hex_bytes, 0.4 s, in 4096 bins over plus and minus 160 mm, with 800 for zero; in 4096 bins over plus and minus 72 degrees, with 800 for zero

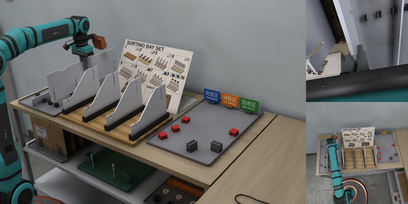R -382 667 1789, -1 100 0, -79 -1 61, 4. Base. Camera 827, -2 44 90, 100 5 0

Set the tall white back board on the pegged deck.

7FA7FE786800800800FFF800800800
